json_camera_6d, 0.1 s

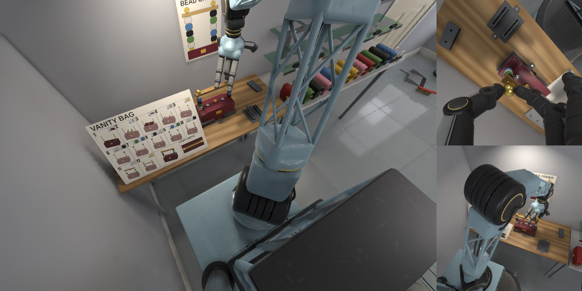R 57 -338 839, 0 51 86, -36 80 -48, 18, tips 0 -21 175, 30 99 175, 0 20 178, -30 102 174. Camera 799, 0 -51 -86
{"arm": {"position": [0.057, -0.338, 0.839], "rotation": [0.934, 0.307, -0.181, -0.357, 0.803, -0.478], "gripper": 0.018, "thumb": [0.000, -0.021, 0.175], "index": [0.030, 0.099, 0.175], "middle": [0.000, 0.020, 0.178], "ring": [-0.030, 0.102, 0.174]}}

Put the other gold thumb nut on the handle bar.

{"arm": {"position": [0.058, -0.337, 0.842], "rotation": [0.934, 0.308, -0.182, -0.358, 0.802, -0.478], "gripper": 0.003, "thumb": [0.000, -0.011, 0.172], "index": [0.030, 0.099, 0.175], "middle": [0.000, 0.004, 0.172], "ring": [-0.030, 0.108, 0.170]}}
